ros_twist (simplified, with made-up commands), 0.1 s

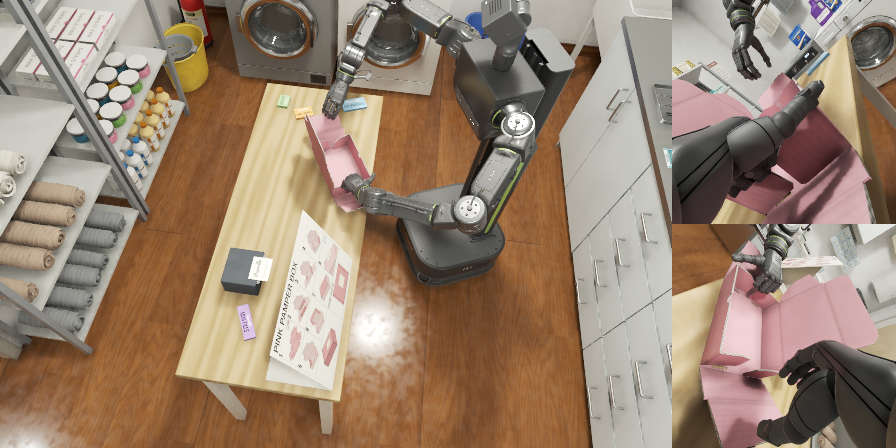R 546 -176 132, 28 -10 -96, 50 86 6, 50, tips 13 8 104, 18 70 105, 3 70 105, -10 71 102, -23 73 92. L 557 95 29, 15 -33 -93, -13 93 -35, 0, tips 89 -53 52, 14 -38 50, 4 -34 53, -11 -36 49, -19 -33 46. Base. Camera 888 1046 1448, -14 -50 -86, -96 27 1

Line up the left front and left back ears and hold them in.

right_twist: {linear: {x: 0.048, y: -0.123, z: -0.027}, angular: {x: -0.11, y: -0.24, z: 0.60}}
right_gripper: {position: 0.050}
right_thumb: {thumb_x: 0.000, thumb_y: 0.000, thumb_z: 0.000}
right_index: {index_x: 0.000, index_y: 0.000, index_z: 0.000}
right_middle: {middle_x: 0.000, middle_y: 0.000, middle_z: 0.000}
right_ring: {ring_x: 0.000, ring_y: 0.000, ring_z: 0.000}
right_little: {little_x: 0.000, little_y: 0.000, little_z: 0.000}
left_twist: {linear: {x: 0.000, y: 0.000, z: 0.000}, angular: {x: 0.00, y: 0.00, z: 0.00}}
left_gripper: {position: 0.000}
left_thumb: {thumb_x: 0.000, thumb_y: 0.000, thumb_z: 0.000}
left_index: {index_x: 0.000, index_y: 0.000, index_z: 0.000}
left_middle: {middle_x: 0.000, middle_y: 0.000, middle_z: 0.000}
left_ring: {ring_x: 0.024, ring_y: 0.034, ring_z: 0.000}
left_little: {little_x: 0.000, little_y: 0.000, little_z: 0.000}
cmd_vel: {linear: {x: 0.000, y: 0.000}, angular: {z: 0.00}}
